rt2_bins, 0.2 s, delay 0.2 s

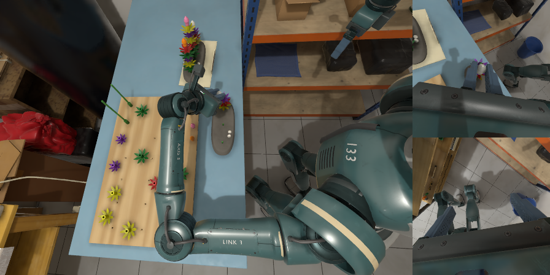R 307 -281 200, 0 0 -100, 0 -100 0, 110. L 485 109 153, 5 -76 -64, -100 -6 0, 16. Base. Camera 234 335 681, 30 -17 -94, -68 -73 -9

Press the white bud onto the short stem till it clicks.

0 128 128 128 128 128 128 0 128 125 126 128 128 128 255 128 128 128
